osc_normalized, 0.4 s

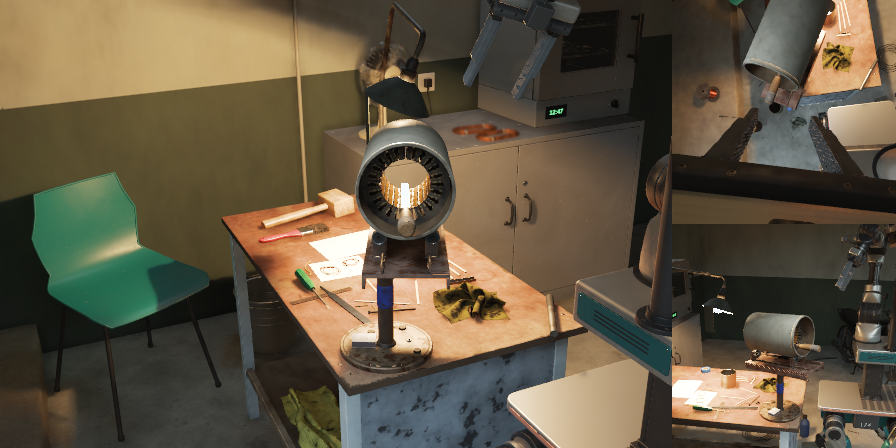R 199 274 623, 41 20 -89, -23 -92 -31, 78. Camera -844 960 868, 87 -33 -37, -37 -93 -4

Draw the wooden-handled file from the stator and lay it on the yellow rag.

[0.169, 0.325, -0.543, -0.056, -0.043, -0.222, -0.09]
